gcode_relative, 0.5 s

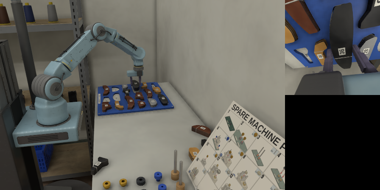R 550 384 833, 0 1 -100, -100 -2 0, 45. Base. Camera 350 -1164 1367, 13 92 -37, 99 -15 -3

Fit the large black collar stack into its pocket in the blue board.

G91 G1 X-0.1 Y-0.1 Z-17.2 A0.0 B0.0 C0.0 S36.7
